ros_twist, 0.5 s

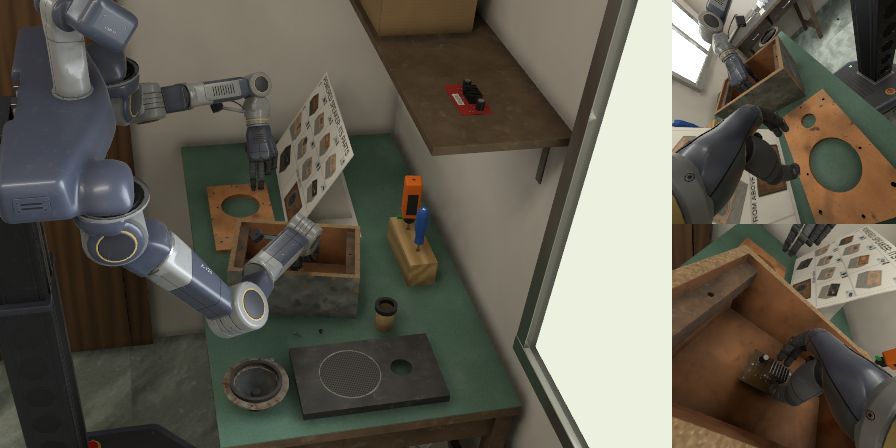R 468 153 57, 0 0 -100, 24 97 0, 37, tips 15 18 125, 24 71 126, 7 69 126, -10 40 66, -21 39 60. L 413 450 122, 0 0 -100, 1 100 0, 54, tips 15 -12 124, 24 -81 125, 6 -81 125, -10 -40 66, -21 -39 59. Base. Camera 156 -1340 1415, 20 76 -62, 97 -22 6

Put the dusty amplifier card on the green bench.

right_twist: {linear: {x: 0.001, y: 0.001, z: -0.014}, angular: {x: 0.00, y: 0.00, z: 0.00}}
right_gripper: {position: 0.021}
right_thumb: {thumb_x: -0.002, thumb_y: 0.018, thumb_z: 0.000}
right_index: {index_x: 0.000, index_y: -0.016, index_z: 0.000}
right_middle: {middle_x: 0.000, middle_y: -0.003, middle_z: 0.001}
right_ring: {ring_x: 0.000, ring_y: 0.000, ring_z: 0.000}
right_little: {little_x: 0.000, little_y: 0.000, little_z: 0.000}
left_twist: {linear: {x: 0.000, y: 0.000, z: 0.000}, angular: {x: 0.00, y: 0.00, z: 0.00}}
left_gripper: {position: 0.054}
left_thumb: {thumb_x: 0.000, thumb_y: 0.000, thumb_z: 0.000}
left_index: {index_x: 0.000, index_y: 0.000, index_z: 0.000}
left_middle: {middle_x: 0.000, middle_y: 0.000, middle_z: 0.000}
left_ring: {ring_x: 0.000, ring_y: 0.000, ring_z: 0.000}
left_little: {little_x: 0.000, little_y: 0.000, little_z: 0.000}
cmd_vel: {linear: {x: 0.000, y: 0.000}, angular: {z: 0.000}}
